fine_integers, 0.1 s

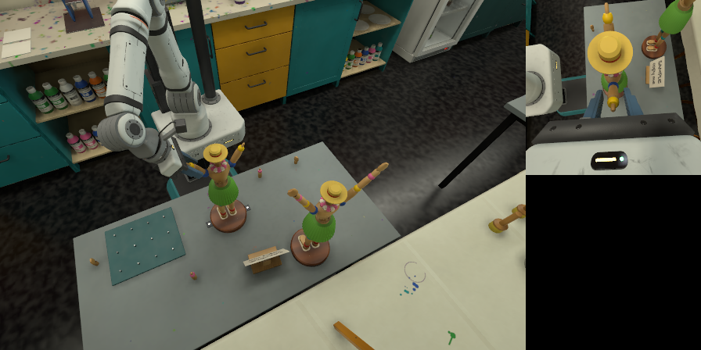R 458 -103 1073, 4 51 -86, 100 -7 0, 37. Base. Camera 924 -171 1662, -49 30 -82, 51 86 1
45769,-10311,107275,-19927,-18532,-5586,3692,0,0,0

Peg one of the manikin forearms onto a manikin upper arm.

45639,-11960,109957,-19931,-18536,-5586,3692,13,0,0
